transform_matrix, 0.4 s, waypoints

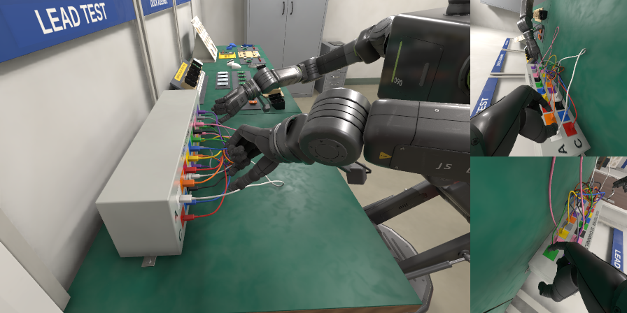R 628 -211 60, 90 -29 -33, 24 95 -18, 39, tips 15 21 124, 29 109 122, 6 40 64, -10 37 59, -22 37 55. L 564 264 139, 67 0 -74, 1 100 0, 14, tips 15 -26 124, 15 -68 125, 6 -44 74, -10 -40 66, -21 -39 60. Base. Camera 572 622 431, -2 -83 -56, -100 4 -2
right matrix: -0.371 0.245 0.896 0.628 -0.078 0.953 -0.293 -0.211 -0.925 -0.178 -0.335 0.060; gripper: 0.039; thumb: 0.015 0.021 0.124; index: 0.029 0.109 0.122; middle: 0.006 0.040 0.064; ring: -0.010 0.037 0.059; little: -0.022 0.037 0.055
left matrix: -0.745 0.008 0.668 0.564 0.008 1.000 -0.004 0.264 -0.668 0.002 -0.745 0.139; gripper: 0.014; thumb: 0.015 -0.026 0.124; index: 0.015 -0.068 0.125; middle: 0.006 -0.044 0.074; ring: -0.010 -0.040 0.066; little: -0.021 -0.039 0.060
base: 0.000 0.000 0.000

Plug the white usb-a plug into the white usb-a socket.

right matrix: -0.371 0.244 0.896 0.634 -0.078 0.953 -0.292 -0.212 -0.925 -0.179 -0.335 0.061; thumb: 0.015 0.022 0.124; index: 0.029 0.110 0.121; middle: 0.005 0.041 0.064; ring: -0.010 0.038 0.059; little: -0.021 0.037 0.055
left matrix: -0.744 0.008 0.668 0.564 0.007 1.000 -0.005 0.264 -0.668 0.001 -0.744 0.139; gripper: 0.015; index: 0.015 -0.067 0.125
